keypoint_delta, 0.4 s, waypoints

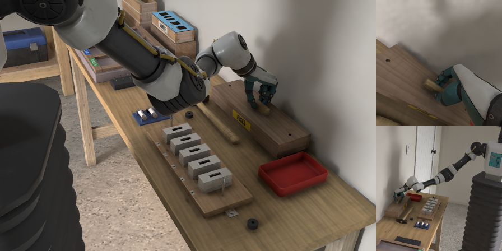R 212 623 1070, 5 100 -2, 89 -4 45, 13, tips 14 33 124, 24 61 125, 7 61 125, -10 43 56, -22 42 51. Base. Camera 1504, 1 55 83, 100 -1 0

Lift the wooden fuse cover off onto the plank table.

R499516499513500508491500496t503520493i498491497m498490495r500500500l500500500 B500500500
